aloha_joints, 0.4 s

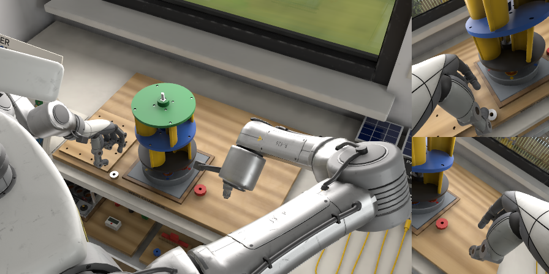R joints 91 26 -104 96 -133 35 -93, 539 103 139, -10 15 -98, 83 56 0, 23, tips 14 24 134, 16 78 136, 7 46 80, -11 43 71. L joints 36 94 -107 127 -34 -42 151, 375 400 87, 9 -24 -97, -94 -33 0, 24, tips 15 -22 122, 18 -76 124, 7 -47 80, -11 -43 72. Torso joints 832. Camera 39 -471 1086, 42 56 -72, 80 -60 0
[0.628, 1.641, -1.873, 2.214, -0.595, -0.741, 2.632, 0.23, 0.015, -0.022, 0.122, 0.018, -0.076, 0.124, 0.007, -0.047, 0.080, -0.011, -0.043, 0.072, 1.582, 0.460, -1.814, 1.679, -2.323, 0.619, -1.629, 0.22, 0.014, 0.024, 0.134, 0.016, 0.078, 0.136, 0.007, 0.046, 0.080, -0.011, 0.043, 0.071, 0.832]

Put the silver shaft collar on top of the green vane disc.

[0.532, 1.521, -1.858, 2.135, -0.628, -0.848, 2.706, 0.20, 0.015, -0.025, 0.122, 0.017, -0.076, 0.124, 0.007, -0.047, 0.080, -0.011, -0.043, 0.072, 1.581, 0.461, -1.814, 1.680, -2.325, 0.620, -1.628, 0.22, 0.014, 0.023, 0.134, 0.016, 0.078, 0.136, 0.007, 0.047, 0.080, -0.011, 0.043, 0.071, 0.832]
